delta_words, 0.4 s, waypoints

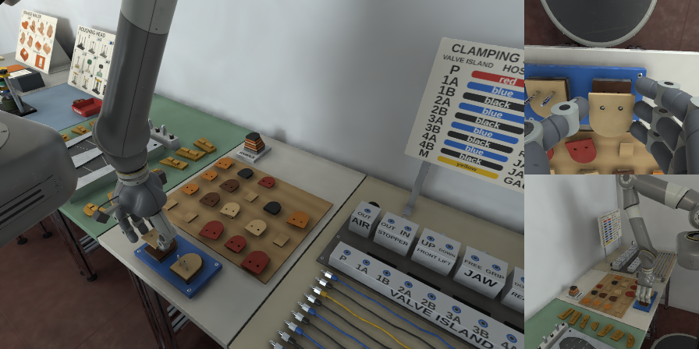R -252 569 514, 0 100 3, -79 -2 61, 51, tips 0 -38 176, 30 35 178, 0 36 178, -30 35 178. Base. Camera 1451, 0 60 80, 100 -1 0

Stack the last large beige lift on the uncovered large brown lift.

R down 34 close 15t500502499i500500500m500496500r500499500
